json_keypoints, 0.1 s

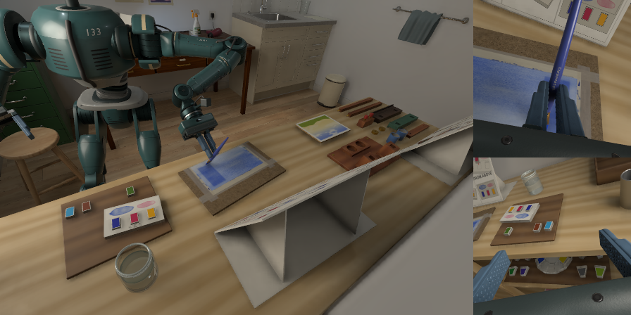R 441 -141 142, 73 57 -38, 56 -82 -14, 110. L 473 388 81, 74 35 -58, 44 -90 1, 11. Base. Camera 1005 303 531, -72 23 -65, 24 97 7
{"right": {"points": [353.6, -209.3, 188.2, 404.6, -88.2, 151.3, 477.6, -194.2, 133.4]}, "left": {"points": [384.6, 346.2, 149.8, 479.7, 374.7, 80.7, 466.3, 402.2, 80.5]}, "base": [0.0, 0.0, 0.000]}

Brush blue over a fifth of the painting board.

{"right": {"points": [353.7, -209.1, 188.2, 404.7, -88.0, 151.3, 477.8, -194.1, 133.4]}, "left": {"points": [393.9, 353.4, 153.4, 486.7, 386.7, 84.3, 478.0, 404.7, 84.1]}, "base": [0.1, -0.1, 0.000]}
